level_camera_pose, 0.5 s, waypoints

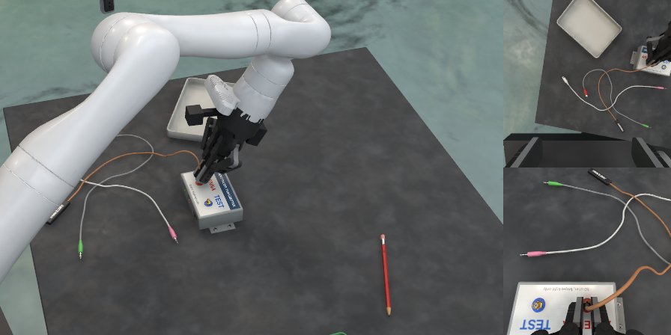R -43 993 1091, -48 86 -16, -33 0 95, 8. L -229 723 1221, 0 100 0, 51 0 -86, 85. Camera 1903, 3 67 74, 100 -4 0
R489748523452586484467500595008 L443681555500600500551500414085

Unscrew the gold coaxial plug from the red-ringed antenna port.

R489748523451586488475500597023
